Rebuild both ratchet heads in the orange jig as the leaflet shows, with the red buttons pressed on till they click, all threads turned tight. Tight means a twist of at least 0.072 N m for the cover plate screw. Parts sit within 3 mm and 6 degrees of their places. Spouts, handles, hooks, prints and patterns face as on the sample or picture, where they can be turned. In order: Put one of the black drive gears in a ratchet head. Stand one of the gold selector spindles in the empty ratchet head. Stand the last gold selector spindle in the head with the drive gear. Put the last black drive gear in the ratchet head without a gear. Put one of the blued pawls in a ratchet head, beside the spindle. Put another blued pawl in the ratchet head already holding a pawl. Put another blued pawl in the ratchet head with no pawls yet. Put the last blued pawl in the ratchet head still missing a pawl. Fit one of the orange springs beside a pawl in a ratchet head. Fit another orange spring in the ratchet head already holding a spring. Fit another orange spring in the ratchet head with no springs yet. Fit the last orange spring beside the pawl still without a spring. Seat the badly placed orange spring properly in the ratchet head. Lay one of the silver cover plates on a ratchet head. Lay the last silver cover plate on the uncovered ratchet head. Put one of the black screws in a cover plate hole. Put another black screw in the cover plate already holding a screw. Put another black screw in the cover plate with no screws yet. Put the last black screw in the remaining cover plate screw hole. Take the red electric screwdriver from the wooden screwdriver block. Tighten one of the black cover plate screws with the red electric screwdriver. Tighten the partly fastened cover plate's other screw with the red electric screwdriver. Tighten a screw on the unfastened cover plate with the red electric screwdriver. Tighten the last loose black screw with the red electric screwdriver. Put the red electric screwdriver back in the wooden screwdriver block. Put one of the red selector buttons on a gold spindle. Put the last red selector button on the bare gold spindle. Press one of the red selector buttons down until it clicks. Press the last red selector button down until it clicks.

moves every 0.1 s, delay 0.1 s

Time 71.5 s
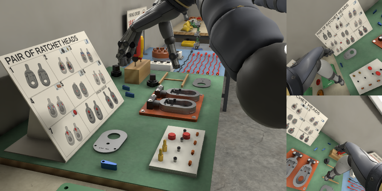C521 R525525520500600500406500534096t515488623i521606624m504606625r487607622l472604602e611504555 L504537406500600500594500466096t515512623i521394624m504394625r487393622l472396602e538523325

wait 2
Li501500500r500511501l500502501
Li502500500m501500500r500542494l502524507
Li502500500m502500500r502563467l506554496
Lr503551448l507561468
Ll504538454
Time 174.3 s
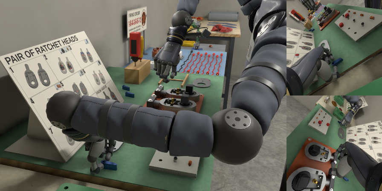C521 R522578490496600508451505413012t517527606i518565607m507543574r490540566l478539560e565466546 L475602398500600500466500406013t518473606i517433608m507457574r490460566l478461559e537557356

Rr500500501
Ri500501500
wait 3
R499500501500501501500e499500502 Lt500497500i500503500
R487500511502507502500e502496492 Lt500495500i501505500
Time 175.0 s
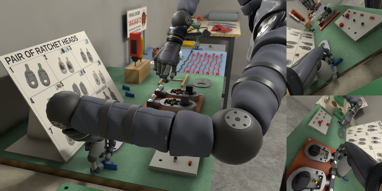C521 R522578490496600508450505413013t517527606i517566608m507543574r490540566l478539560e565466546 L475602398500600500466500406012t518472606i517434608m507457574r490460566l478461559e537557356

R474500524505513503500e503493484
R467499531506516504500l500500499e499502505 Li501505500
R466500532506517504500 Li500505500
R464499536507520506500 Lt500499500i500505500
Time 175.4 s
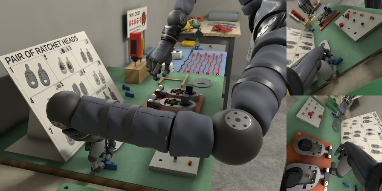C521 R512578499496599514437508423013t517527606i517566608m507543574r490540566l478539560e567468545 L475602397500600500466500406005t518468606i518439608m507457574r490460566l478461559e537560356

R465498535508521508500 Lt500498500i500505500
R468501533509522510500 Li500501500
R469503532510523512500e489519516 Lt500498498i500502498r500500499e503473502
R469506532511525513500e481517517 Lt501496497i501505496m500500497r500500497l501499498e504466503
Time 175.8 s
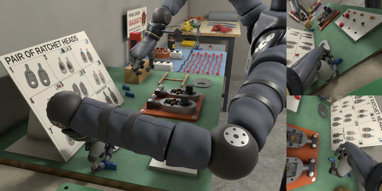C521 R494577516501598521422514439013t517527606i517566608m507543574r490540566l478539559e568479552 L475602398500600500466500406003t517467606i518442608m507457574r490460566l478461559e536566355

R470511532513529515500 Lt501494496i502507495
R472518531516532518500 L500498501i501507496m500500497r500500497l501499497
R472522529518534519500 L500492500t500493497i501508496m500500497r500500497
R473523527520537521500 L500481500t500496499i501506498m500500497l500500498
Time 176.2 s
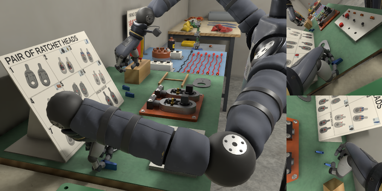C521 R480580529506597525415518450013t517527606i517566608m507543574r490540566l478539559e561492556 L475601398500600500466500406002t518466606i518442608m507457571r490460563l479460557e535571355

R474525527522539523500 L501473502t500498499i501504498m500500497r500500497l500500498
R475526527523542524500 L506468510m500500497l500500498
R477527525524545525500 L511468520500500500500i501505498m500500497r500499497l500499498
R481526521525545527500e458530540 L517477533t500496498i501505497m500500497l500499498e495501503
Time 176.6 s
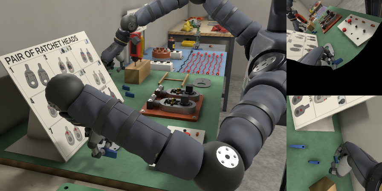C521 R464588544512595530408522467013t517527606i517566608m507543574r490540566l478539559e552512554 L476590401500600500466500406002t518466606i519442608m507456567r490460560l479460554e530576358

R485523517526545529500 L523489542500499500500i501506497l500499498
R492519511526544529500e488539521 L527496547t500495497i501507496m500499498r499499498e498507504
R504517499524538531500e501495502 L526501549t500494497l500499499e496508508
R511509496522534533500e510469496 L526500549t500493497i501508496m500499498l500499499e494505510
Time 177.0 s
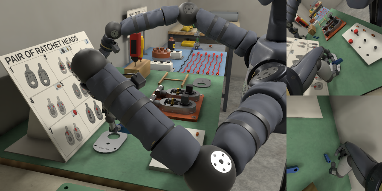C521 R454594554520591536406528482013t517527606i517567608m507543574r490540566l478539559e544525549 L486585419500600499467499406002t518466606i519443608m507456564r490458557l478459552e528578359

Re509469494 L528500549501499500500r500499499e492508514
Re509470494 L527500549e489509518
Re509470494 L525502549501499499500i502508495e486510522
Re509470494 L525501549e484509527
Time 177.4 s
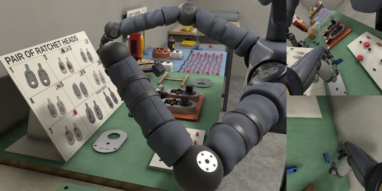C521 R454593554519591537406527482013t517527606i517567608m507543574r490540566l478539559e544525549 L497585440499600499468499405002t518466606i518443608m507455562r490457556l478458551e522581366

Re509470494 L527500549500499500500
Re509470494 L527500549
Re509470494 L526500548501499500500
Re509470494 L526500548
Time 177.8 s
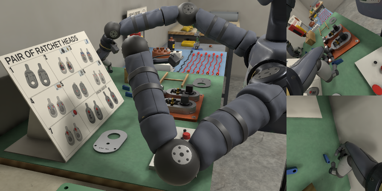C521 R454593554519591537405527482013t517527606i517567608m507543574r490540566l478539559e544525549 L509585461500600499469499405002t518466606i519443608m507455562r490457556l478458551e514583380

Re509470494 L526500548501499500500
Re509470494 L524500544
Re509470494 L521501538500499500500
Re509470494 L514508526
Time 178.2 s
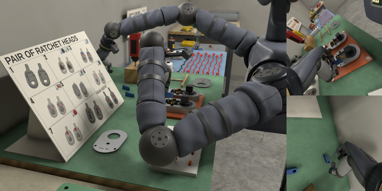C521 R454593554519591537406527482013t517527606i517567608m507543574r490540566l478539559e544525549 L519585480500600500470499405002t518466606i519443608m507455562r490457556l478458551e507583397

R512512496e509470494 L507515513
Re509471494 L503517504
R500500499500500500500 L499500499500500500500
hold
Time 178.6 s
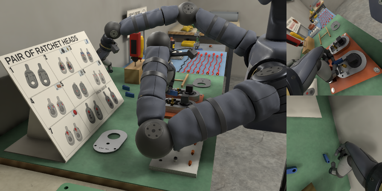C521 R454594554519591537405527481013t517527606i517567608m507543574r490540566l478539559e544525549 L521587485498600499471499404002t518466606i519443608m507455562r490457556l478458551e506584399

hold
hold
hold
L499499499500500500500
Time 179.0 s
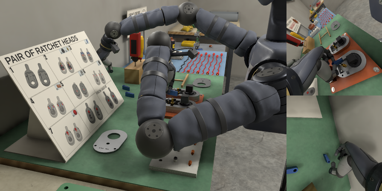C521 R454593554519591537405527481013t517527606i517567608m507543574r490540566l478539559e544525549 L521587485498600499471499404002t518466606i519443608m507455562r490457556l478458551e506584399

Le499494497
L499499500e499490494
Le500490493
hold
hold
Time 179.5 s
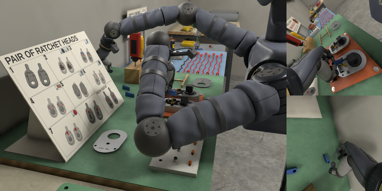C521 R454593553519591537405527481013t517527606i517567608m507543574r490540566l478539559e545525549 L521587485498600499471499404002t518466606i519443608m507455562r490457556l478458551e506580397

hold
hold
L500499500
R500500500
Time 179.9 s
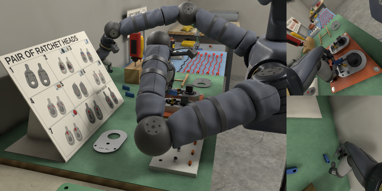C521 R454593554519591537406527481013t517527606i517567608m507543574r490540566l478539559e544525549 L521587485498600499471499404002t518466606i519443608m507455562r490457556l478458551e506580397

hold
hold
hold
Lt502493497
hold
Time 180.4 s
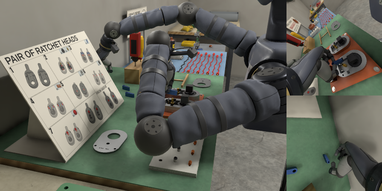C521 R454593554519591537405527481013t517527606i517567608m507543574r490540566l478539559e544525549 L521586485498600499471499404002t518466606i519443608m507455562r490457556l478458551e506580397

R500499500
R500497500e500497500 L500501500e501499498
R500494500e500493500 Le502498497
R501491500e500490500 Le503496497
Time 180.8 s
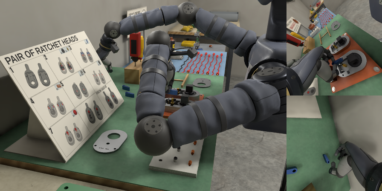C521 R454592554519591537405527481013t517527606i517567608m507543574r490540566l478539559e544523549 L521587485498600499471499404002t519466606i519443608m507455562r490457556l478458551e506580397

R501488500e500488500 Le503495496
R500486500e500486500 Le504495496
R500484500e500484500 Le505494495
R500482500e500482500 L501501500e505492494
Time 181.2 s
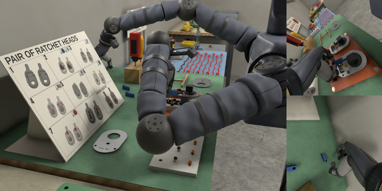C521 R454586554519591537405527481013t517527606i517567608m507543574r490540566l478539559e544518549 L521586485498600499471499404002t519466606i519443608m507455562r490457556l478458551e508577395

R500480500e500480500 Le506491494
R500479500e500479500 Le507491494
R501479500e500479500 Le507490494
R500479500e500479500 Le506490494
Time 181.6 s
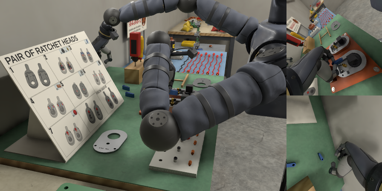C521 R454578554519591537405527481013t517527606i517567608m507543574r490540566l478539559e544509549 L521587485498600499471499404002t519466606i519443608m507455562r490457556l478458551e510573393

R500479500e500479500 Le507490494
R500479500e500479500 Le507489494
R501480500e500479500 Le507489495
R501482500e500481500 Le506490495
